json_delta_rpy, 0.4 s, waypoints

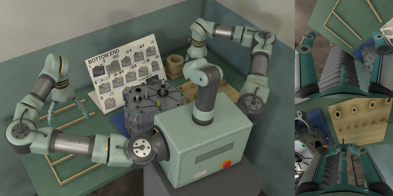R 519 -299 220, 0 0 -100, -58 -82 0, 1, tips 0 -9 146, 7 3 146, -8 4 146. L 409 368 312, 0 0 -100, 98 -19 0, 142, tips 0 82 146, 71 -41 147, -71 -41 147. Base. Camera -555 472 1295, 64 -30 -70, -42 -91 0

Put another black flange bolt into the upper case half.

{"right": {"position": {"x": 0.8, "y": 100.8, "z": 49.8}, "rotation": {"roll": 0.1, "pitch": 0.1, "yaw": 0.0}, "grip": 0.00, "thumb": {"thumb_x": 0.0, "thumb_y": 6.9, "thumb_z": -3.6}, "index": {"index_x": -9.8, "index_y": -5.3, "index_z": -6.3}, "middle": {"middle_x": 10.0, "middle_y": -5.6, "middle_z": -6.0}}, "left": {"position": {"x": 0.0, "y": 0.3, "z": 0.0}, "thumb": {"thumb_x": 0.0, "thumb_y": 0.0, "thumb_z": 0.4}, "index": {"index_x": -0.1, "index_y": 0.0, "index_z": 0.0}, "middle": {"middle_x": 0.3, "middle_y": 0.5, "middle_z": -0.1}}, "base": {"forward": 0.1, "left": -0.1, "turn_left": 0.0}}
